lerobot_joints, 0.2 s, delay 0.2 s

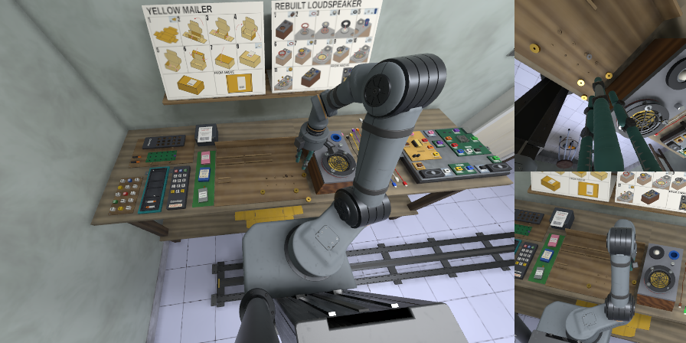R joints 56 -65 17 125 -12 45 -85, 428 -88 979, -1 -1 -100, 99 -12 -1, 36. Torso joints 797. Base. Camera 8 162 1616, 52 -5 -85, -10 -100 0
{"j1.pos": 56.3, "j2.pos": -65.3, "j3.pos": 17.3, "j4.pos": 125.2, "j5.pos": -12.5, "j6.pos": 44.6, "j7.pos": -85.0, "grip.pos": 28, "t1.pos": 797.1, "forward.pos": 0.0, "left.pos": 0.0, "turn_left.pos": 0.0}

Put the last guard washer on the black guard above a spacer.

{"j1.pos": 52.4, "j2.pos": -68.1, "j3.pos": 31.4, "j4.pos": 125.5, "j5.pos": -7.0, "j6.pos": 26.9, "j7.pos": -72.4, "grip.pos": 28, "t1.pos": 797.2, "forward.pos": 0.0, "left.pos": -0.2, "turn_left.pos": 0.0}
